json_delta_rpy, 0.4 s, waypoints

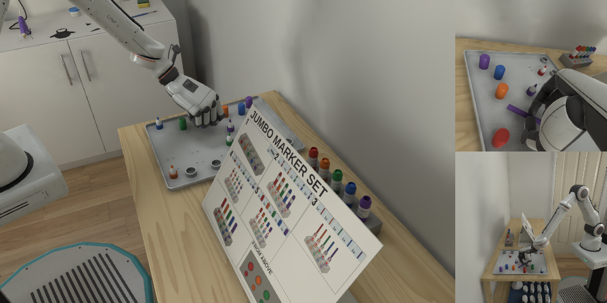R 642 -59 20, 12 6 -99, 44 -90 0, 0, tips 25 53 154, 26 79 156, 9 63 92, -14 60 82, -31 58 74. Base. Camera 130 -900 715, 44 63 -64, 79 -61 -6

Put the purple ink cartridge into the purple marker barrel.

{"arm": {"position": {"x": 0.9, "y": -10.0, "z": 17.8}, "rotation": {"roll": -0.7, "pitch": 1.8, "yaw": 0.5}, "thumb": {"thumb_x": 0.2, "thumb_y": 2.7, "thumb_z": -1.2}, "index": {"index_x": 0.0, "index_y": -4.0, "index_z": -1.0}, "middle": {"middle_x": 0.0, "middle_y": 0.0, "middle_z": 3.0}, "ring": {"ring_x": 0.0, "ring_y": -1.0, "ring_z": 2.0}, "little": {"little_x": 1.0, "little_y": -1.0, "little_z": 2.0}}}
